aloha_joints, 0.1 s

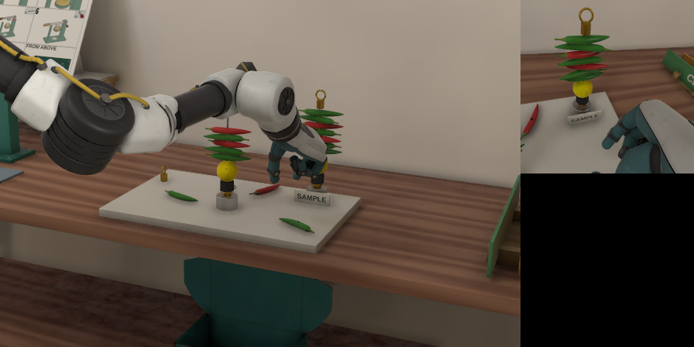R joints 11 52 78 53 -49 37, 511 -563 925, 27 36 -89, 79 -61 0, 16, tips 15 25 124, 15 69 126, 6 43 74, -10 40 66, -21 39 59. Torso joints 401. Base. Camera -836 -1057 1380, 88 36 -30, 38 -92 2
[0.195, 0.912, 1.368, 0.930, -0.853, 0.643, 0.17, 0.015, 0.025, 0.124, 0.015, 0.069, 0.126, 0.006, 0.043, 0.074, -0.010, 0.040, 0.066, -0.021, 0.039, 0.059, 0.401, 0.000, 0.000, 0.000]

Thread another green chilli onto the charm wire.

[0.144, 0.890, 1.308, 0.876, -0.752, 0.715, 0.17, 0.015, 0.024, 0.124, 0.015, 0.068, 0.126, 0.006, 0.044, 0.074, -0.010, 0.040, 0.066, -0.021, 0.040, 0.060, 0.401, 0.000, 0.000, 0.000]
